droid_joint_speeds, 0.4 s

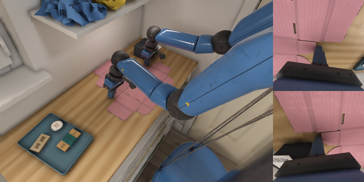R joints -15 28 57 -9 -76 6, 622 -102 17, 19 -10 -98, -18 97 -14, 0. L joints -4 15 77 -10 -84 14, 562 221 17, 15 17 -97, -18 97 14, 0. Torso joints 738. Base. Camera 93 560 674, 45 -51 -73, -70 -71 6

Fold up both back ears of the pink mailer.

[0.01, 0.04, -0.12, 0.00, 0.07, 0.01, 1.00, 0.00, 0.03, -0.09, 0.00, 0.05, 0.01, 1.00, -0.001, 0.000, 0.000, 0.000]
